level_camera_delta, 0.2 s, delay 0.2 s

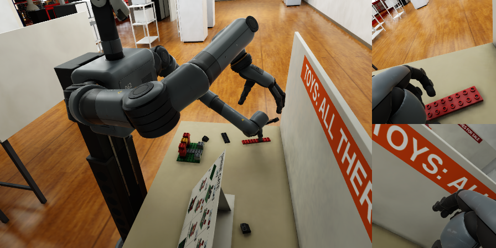R 204 368 652, 0 100 0, 93 0 -37, 96, tips 17 -13 122, 29 106 123, 6 107 125, -18 107 121. L 327 805 1033, 20 98 0, 21 -4 -98, 26, tips 17 -17 108, 27 -75 109, 6 -44 75, -13 -40 67. Base. Camera 1606, -5 55 84, 100 9 0

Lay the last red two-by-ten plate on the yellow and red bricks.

R500500500 L509510502500500499501t500500499i500500500m500500499r500500499 B500500500
